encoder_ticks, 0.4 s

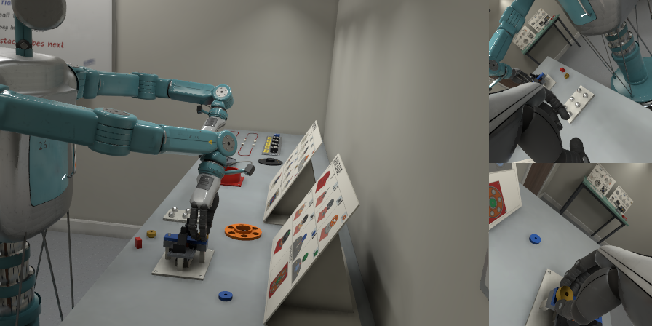R joints 88 -10 -94 36 68 -113 149, 556 -83 82, 0 0 -100, -25 -97 0, 18, tips 15 30 124, 24 62 125, 6 63 125. L joints 89 65 -84 72 124 -90 -94, 469 397 146, 0 0 -100, 18 98 0, 20, tips 17 -22 106, 17 -72 107, 6 -43 74. Torso joints 280. Base. Camera 733 -1152 533, -8 97 -24, 99 10 7
3052,1933,978,2460,2818,760,3749,18,15,30,124,24,62,125,6,63,125,3062,2790,1098,2870,3458,1028,974,20,17,-22,106,17,-72,107,6,-43,74,280,0,0,2048

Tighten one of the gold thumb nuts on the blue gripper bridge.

3062,1984,957,2589,2809,776,3718,20,15,29,124,24,64,126,6,65,125,3062,2790,1098,2871,3457,1028,974,20,17,-22,106,16,-72,107,6,-43,74,280,0,0,2048
